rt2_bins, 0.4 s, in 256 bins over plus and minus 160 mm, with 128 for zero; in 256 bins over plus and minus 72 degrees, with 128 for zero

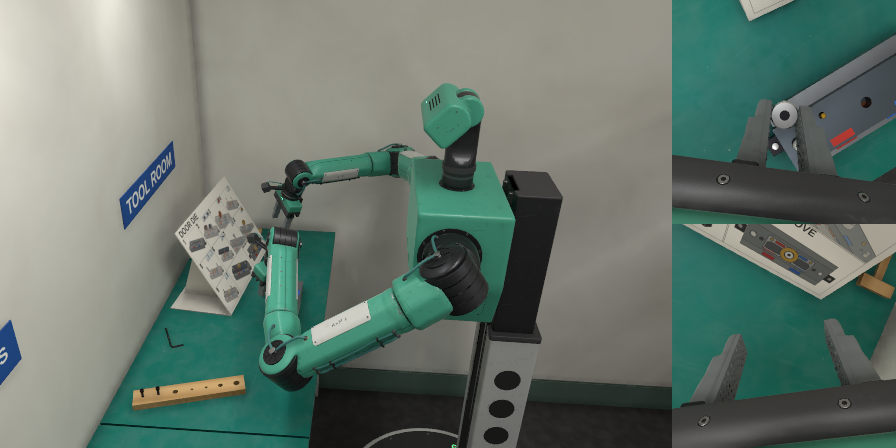R 550 -484 153, 33 -16 -93, 50 -80 32, 65. L 532 -130 119, 29 -25 -92, -64 -77 1, 21. Base. Camera 247 1253 1071, 6 -88 -46, -100 -8 3

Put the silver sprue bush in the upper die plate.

0 128 128 128 128 128 128 104 98 71 118 127 127 115 255 128 128 128
